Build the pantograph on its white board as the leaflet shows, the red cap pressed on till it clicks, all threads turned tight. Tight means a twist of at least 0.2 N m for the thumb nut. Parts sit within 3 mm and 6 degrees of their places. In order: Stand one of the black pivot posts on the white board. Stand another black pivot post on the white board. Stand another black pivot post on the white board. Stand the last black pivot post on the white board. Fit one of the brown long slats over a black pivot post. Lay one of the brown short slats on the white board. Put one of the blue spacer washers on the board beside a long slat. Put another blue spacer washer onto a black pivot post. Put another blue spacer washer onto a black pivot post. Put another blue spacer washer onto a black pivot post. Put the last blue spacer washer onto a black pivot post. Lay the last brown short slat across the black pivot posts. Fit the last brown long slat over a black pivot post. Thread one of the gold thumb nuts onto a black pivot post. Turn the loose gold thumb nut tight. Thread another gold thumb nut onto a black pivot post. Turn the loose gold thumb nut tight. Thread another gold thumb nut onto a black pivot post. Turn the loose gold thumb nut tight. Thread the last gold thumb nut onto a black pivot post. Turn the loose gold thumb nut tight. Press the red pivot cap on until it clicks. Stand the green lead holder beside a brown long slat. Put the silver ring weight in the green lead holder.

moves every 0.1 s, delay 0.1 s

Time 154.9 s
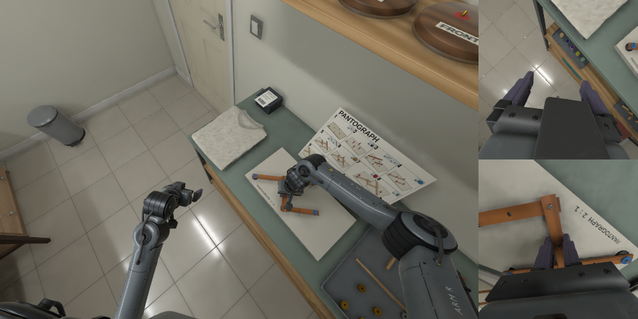C565 R552708303500600500401500512022e595608252 L448678301509588546598502478094e427647188

hold
hold
R500500500500500500510
R500500500500500500509
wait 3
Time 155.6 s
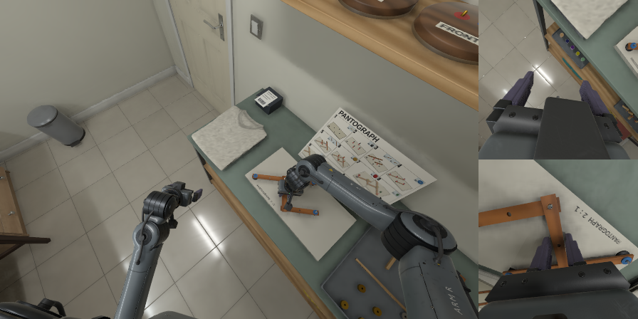C565 R552708303500600500401500512032e595608252 L448678301509588546598502478094e427647188

hold
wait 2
R500489500500499500500
R501477500500496500500
R502465500500495500500e512481503
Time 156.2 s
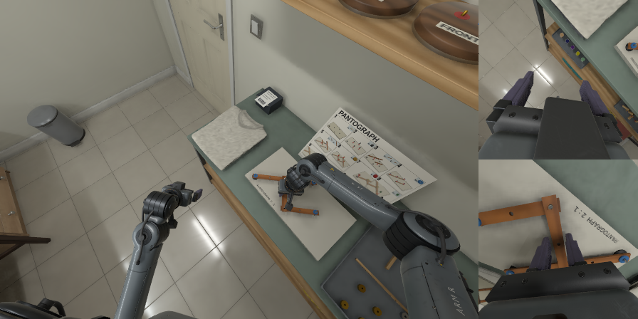C565 R552705303500600500401500510031e596607252 L448678301509588546598502478094e427647188

R502457499500494500500e515471505
R505451499500493500500e516460507
R508447498500493500500e517452506
R513447495499494500500e518448502
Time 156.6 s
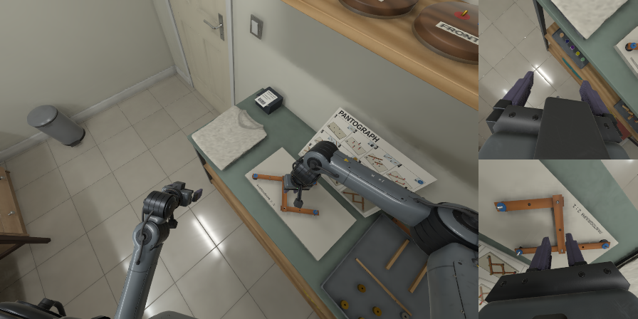C565 R554685302500600501400500501031e602595254 L448678301509588546598502478094e427647188

R519451492499494500500e520446495
R530460488499494500500e523452487
R540471485499494500497e527461478
R547485481499494500500e530477469
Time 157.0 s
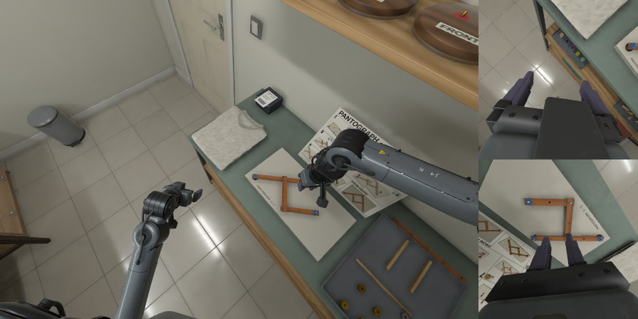C565 R564666298500600501400500491031e611572251 L448679301509588546598502478094e427647187

R550494481500493500500e530489464
R551500480500493500500e526495463
R551500480500494500500
R552501480499494500497
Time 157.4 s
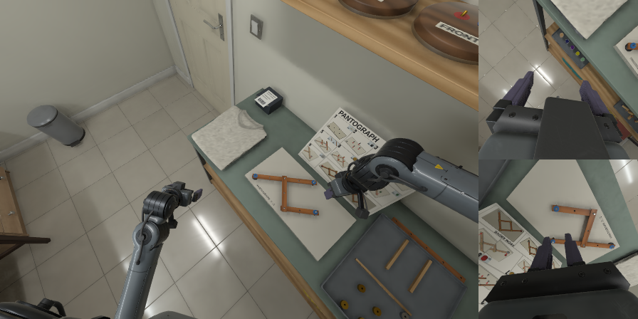C565 R586663289500600501402500481028e624565236 L448678301509588546598502478094e427647188

R552501481500494500500
R551500481500494499497
R551500480500494499500
R552500481500494500497e511498467
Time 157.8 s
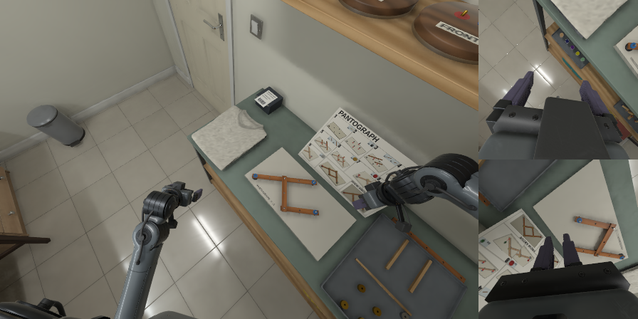C565 R609663281500600500404500472022e632566219 L448678301509588546598502478094e427647188

R552500481500494500500e507499471
R551500481500494500497e505501474
R551501480500493499500e504501476
R552500480500493499497
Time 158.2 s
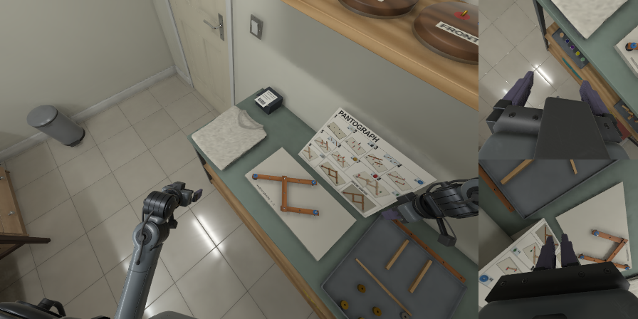C565 R632663272499600500407499463016e636566206 L448678301509588546598502478094e427647187

R551500481500494500500
R551500481500494500497
R551500480500494499500
R552500480500494499497
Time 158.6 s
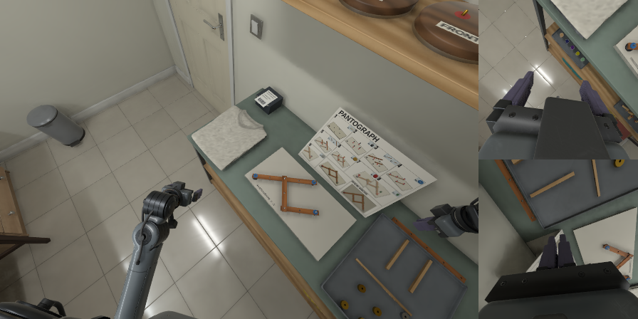C565 R654664266499600500411499453009e636567200 L447679302509588546598502478094e427648189

R552500480500494500500
R551500481500493500497e498497509
R551500481500493499500
R549499483500494499500
